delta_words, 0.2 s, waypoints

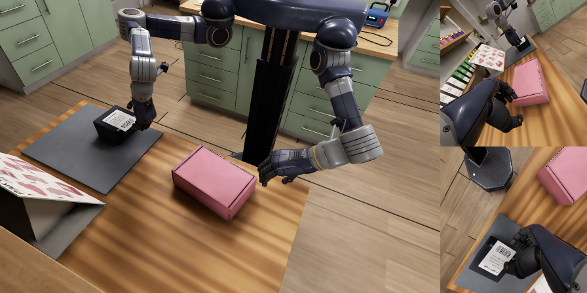R -274 601 704, -70 59 41, 51 81 -30, 41, tips 15 19 125, 21 74 125, 4 75 125, -13 75 122, -28 77 109. L 173 572 423, -13 99 4, 96 14 -25, 36, tips 15 -21 124, 21 -72 125, 4 -73 125, -13 -73 121, -28 -75 109. Base. Camera 1609, 3 73 68, 100 -4 0

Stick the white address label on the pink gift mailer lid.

R left 17 away 6 tipaway 2 ccw 1 tipleft 3 open 1t500500500i500500500m500500500r500500500l500500500 L right 0 open 1t500500500i500500500m500500500r500499500l500500500 B500500500
